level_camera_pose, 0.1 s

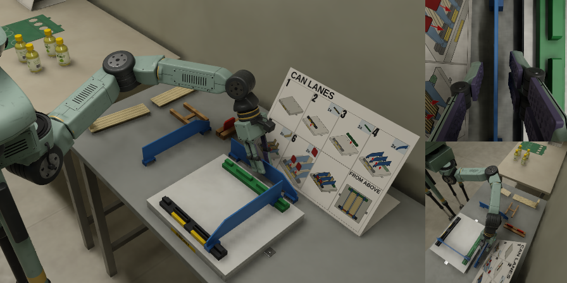R 152 909 980, 29 90 -33, -75 0 -66, 30. Base. Camera 966, 0 64 77, 100 -1 0
R538727495529590467425500434030 B500500500

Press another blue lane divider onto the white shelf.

R538727495529590467425500434000
